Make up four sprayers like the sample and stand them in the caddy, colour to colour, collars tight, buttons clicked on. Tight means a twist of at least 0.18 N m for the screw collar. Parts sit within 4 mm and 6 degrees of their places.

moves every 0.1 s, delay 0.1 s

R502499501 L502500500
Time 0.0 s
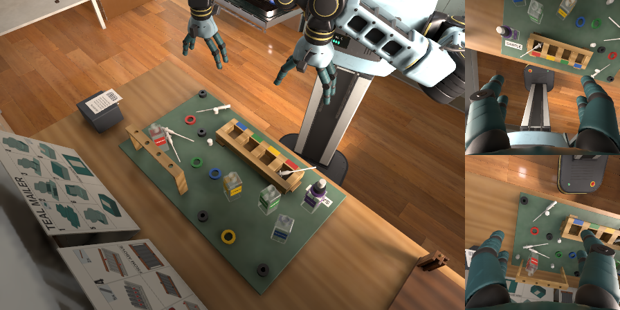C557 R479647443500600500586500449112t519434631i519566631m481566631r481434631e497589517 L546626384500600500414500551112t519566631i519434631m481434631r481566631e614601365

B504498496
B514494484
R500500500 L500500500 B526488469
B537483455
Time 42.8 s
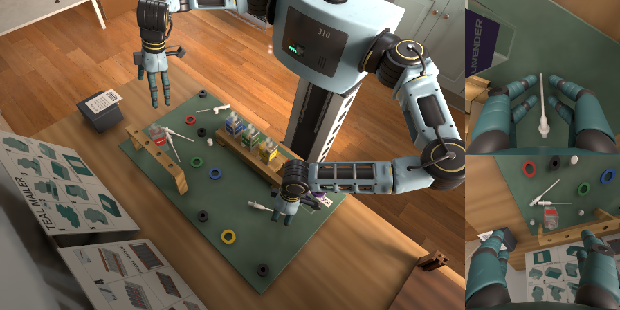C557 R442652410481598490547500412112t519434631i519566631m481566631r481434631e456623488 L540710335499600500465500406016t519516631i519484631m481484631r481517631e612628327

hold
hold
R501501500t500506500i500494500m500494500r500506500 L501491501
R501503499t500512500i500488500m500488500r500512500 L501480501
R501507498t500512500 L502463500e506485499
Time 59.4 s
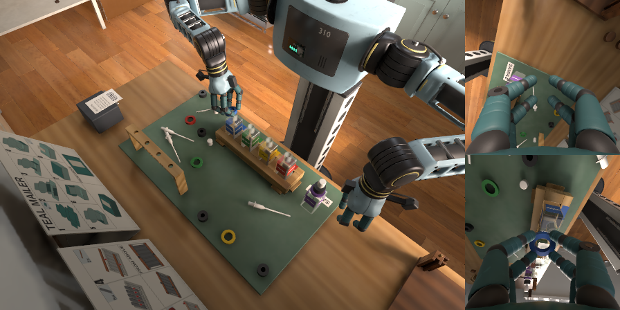C557 R501671410527594481552502585020t519482630i519518630m481517630r481483630e458630490 L570659313500600500465500406016t519517631i519484631m481484631r481517631e642615336

R504509510500498498500
hold
hold
hold
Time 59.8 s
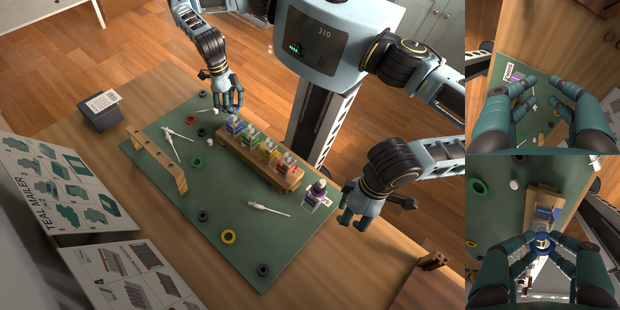C557 R501674412529594482551501586020t519482630i519518630m481517630r481483630e458630493 L570660313500600500465500406016t519517631i519484631m481484631r481517631e642615336

hold
R499502500500500499500
R498505499500500498500
R498508499
R499509500
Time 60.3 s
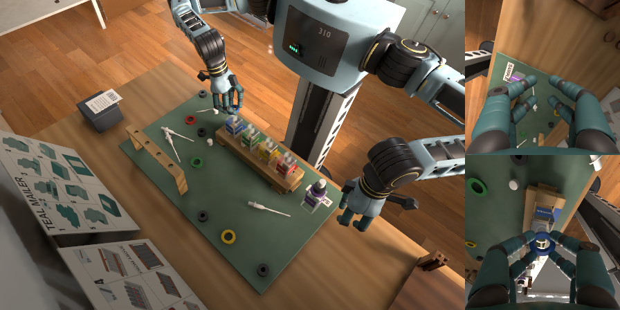C557 R501674411530594482551500586020t519482630i519518630m481517630r481483630e458630493 L570660313500600500465500406016t519517631i519484631m481484631r481517631e642615336

R502507500
R504504499
R505501498500500501500
R505501498501500503500
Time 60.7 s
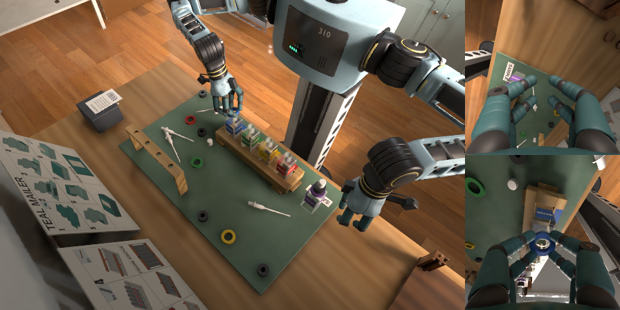C557 R502677411531593482551500586020t519482630i519518630m481517630r481483630e458632492 L570660313500600500465500406016t519517631i519484631m481484631r481517631e642615336

R505501498505500509500
R505502499509500516500
R504505499512500521500e495497454
R503507499513500522500
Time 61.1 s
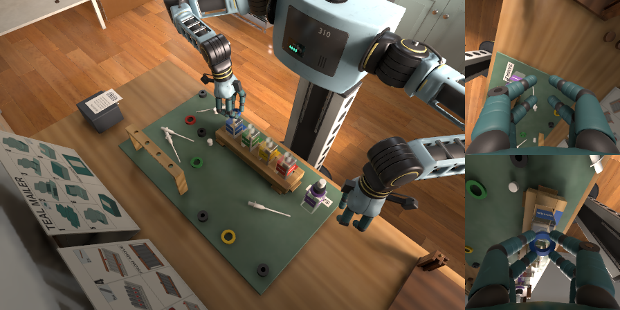C557 R503678410518598489551500586020t519482630i519518630m481517630r481483630e457632483 L570660313500600500465500406016t519517631i519484631m481484631r481517631e642615336

R502510499510500518500
R501511500507500512500
R500511501
R500508502
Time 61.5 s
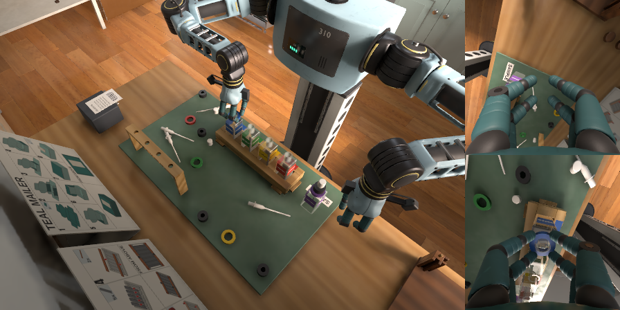C557 R503681410502600499551500586020t519482630i519518630m481517630r481483630e457632473 L570660313500600500465500406016t519517631i519484631m481484631r481517631e642615336

R500505502
hold
R500501501
hold
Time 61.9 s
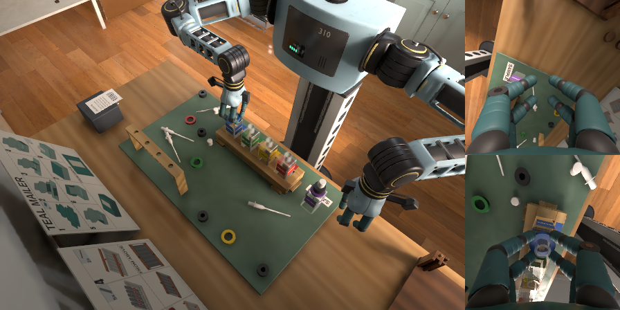C557 R503683410502600499551500586020t519482630i519518630m481517630r481483630e458632473 L570660313500600500465500406016t519517631i519484631m481484631r481517631e642615336

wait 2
Rt500503499i500495498m500496498r500505498
Rt500500501i500501500m500501500r500501500
Rt500498500i500502500m500502500r500498500
Rt500496500i500504500m500504500r500496500
Rt500490500i500509500m500509500r500489500
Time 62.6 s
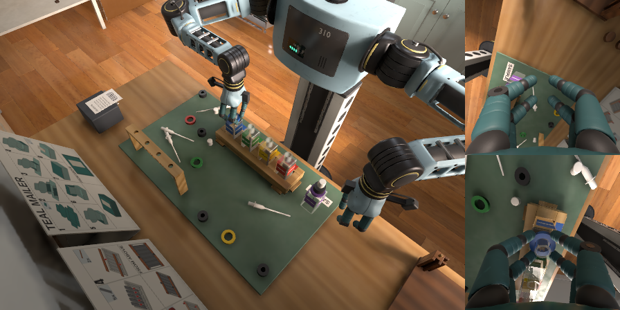C557 R503683410502600499551500586023t519481631i519520630m481519630r481482630e458632473 L570660313500600500465500406016t519517631i519484631m481484631r481517631e642615336

Rt499490500i500510500m500510500r500488500
Ri500507501m500508501r500492501
Rm500504501
Rt500500501
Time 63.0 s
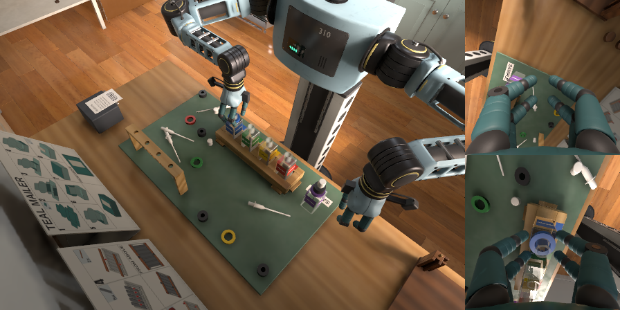C557 R503683410502600499551500586043t518471630i519529631m481529631r481471631e458632473 L570660313500600500465500406016t519517631i519484631m481484631r481517631e642615336

hold
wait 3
R500490501
R499480500
R494469496
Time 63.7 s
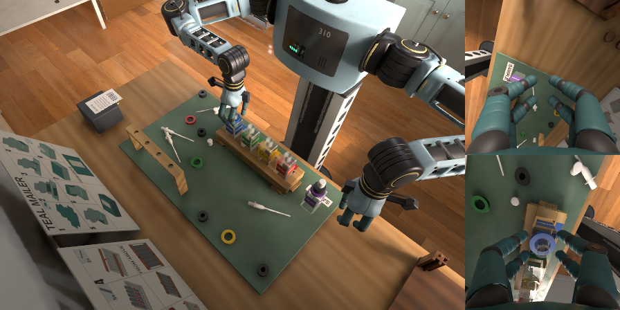C557 R503681410502600499551500586043t519471631i519530631m481529631r481471631e457632473 L570660313500600500465500406016t519517631i519484631m481484631r481517631e642615336

R488465491t500498500m500501500r500499500
R476472480
R464485471500499501500
R455505462
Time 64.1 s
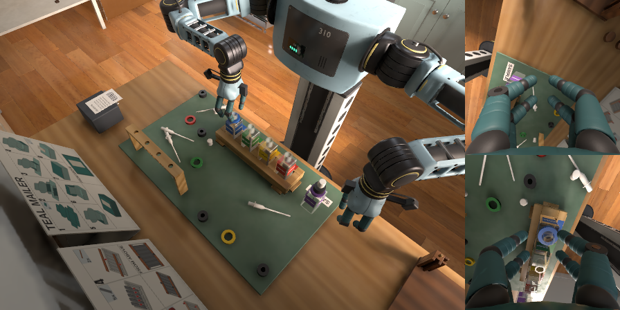C557 R498672406502600499551500586044t519470631i519530631m481530631r481470631e457628470 L570660313500600500465500406016t519517631i519484631m481484631r481517631e642615336

R450521458
R449536458500500501500
R451545461
R457552466
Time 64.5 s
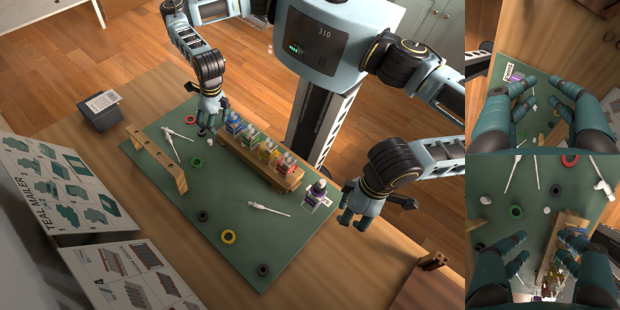C557 R483678393502600501550499586044t519469631i519530631m481530631r481470631e458630464 L570660313500600500465500406016t519517631i519484631m481484631r481517631e642615336

R464554472499500502500
R474549480i500501500
R484539488
R492525495
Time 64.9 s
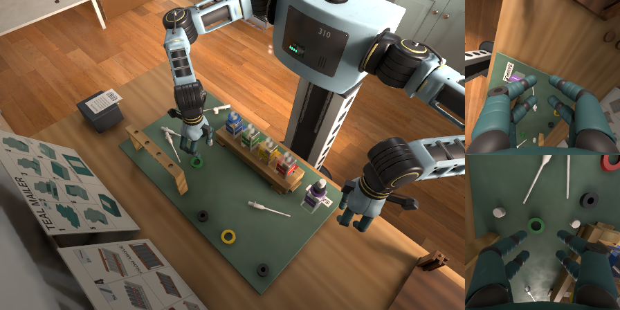C557 R472694383502600501550498586045t519469631i519530631m481530631r481470631e461635459 L570660313500600500465500406016t519517631i519484631m481484631r481517631e643615336

hold
hold
hold
hold
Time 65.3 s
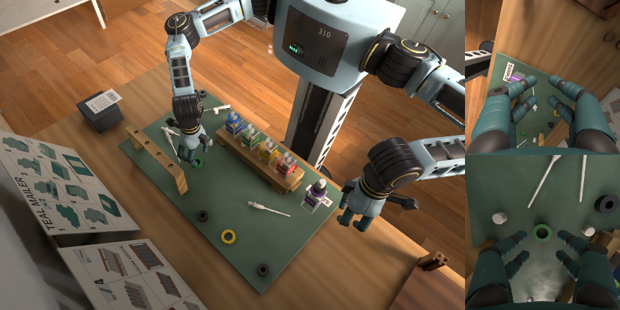C557 R471699382501600500550500586045t519469631i519530631m481530631r481470631e462637458 L570660313500600500465500406016t519517631i519484631m481484631r481517631e643615336

hold
R499510501
R499520502500499501500
R499528502
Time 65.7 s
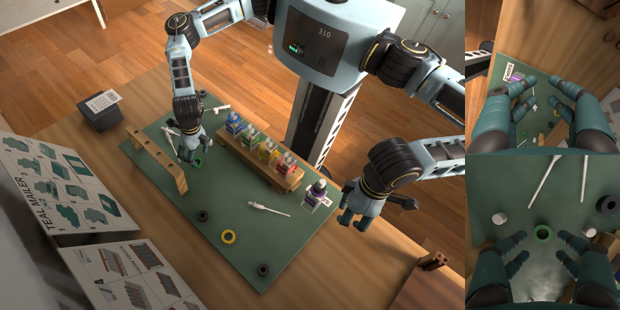C557 R470701382500600500550500586045t519469631i519530631m481530631r481470631e462637458 L570660313500600500465500406016t519517631i519484631m481484631r481517631e643615336

R500528501
R500523501
R500517501
hold
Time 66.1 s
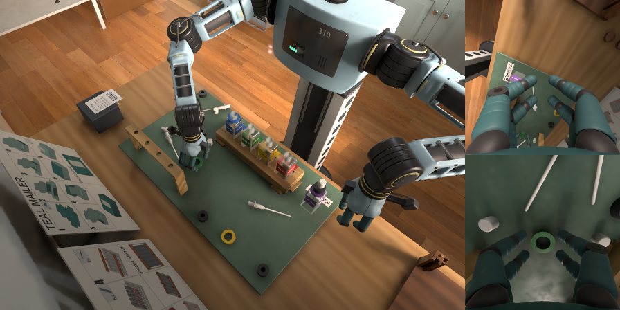C557 R470709382500600500549500587045t519469631i519530631m481530631r481470631e463641457 L570660313500600500465500406016t519517631i519484631m481484631r481517631e643615336

hold
hold
Rt500507500i500494500m500494500r500506500
Rt500512500i500488500m500488500r500512500
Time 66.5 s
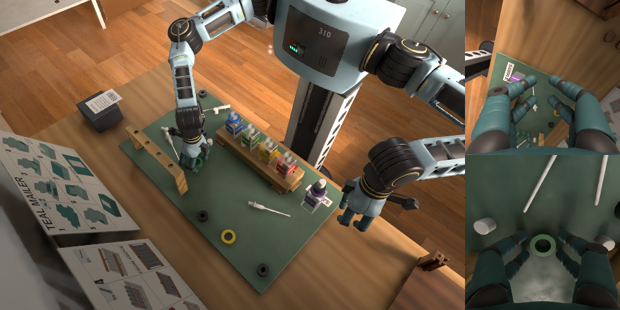C557 R470710382499600500550500587045t519469631i519530631m481530631r481470631e463641457 L570660313500600500465500406016t519517631i519484631m481484631r481517631e642615336

Rt500513500i500488500r500512500
Ri500491500
Rt500505498i500493498m500494498r500506498
R500502502t500507497i500489496m500489496r500511496
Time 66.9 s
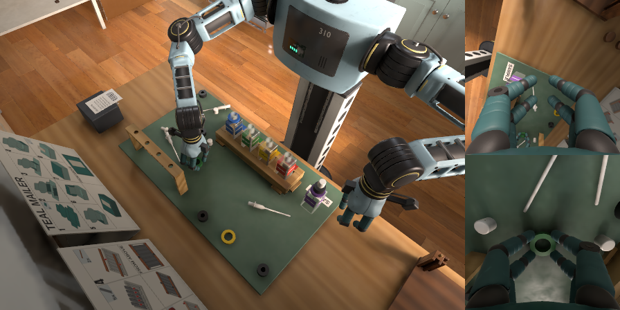C557 R470710382499600500549500587022t519482631i519520631m481520631r481481631e463641457 L570660313500600500465500406016t519517631i519484631m481484631r481517631e642615336

Rt500509496i500487495m500486495r500513495
Rm500488496
Rt500507498i500490497r500510497
R500496501
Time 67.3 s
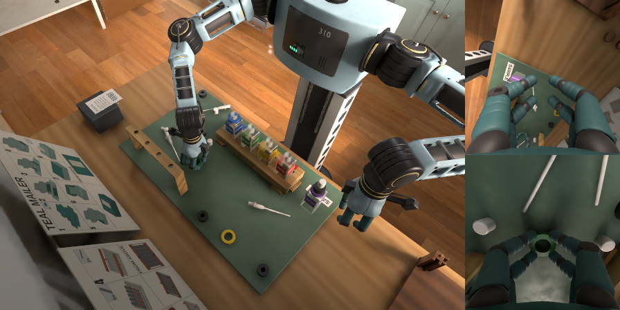C557 R470710382500600500549500587017t519484630i519517630m481517630r481484630e463641458 L570660313500600500465500406016t519517631i519484631m481484631r481517631e642615336

R500487501499500500500
R504473502498500499500
R510457505497500497500
R520447509497500494500
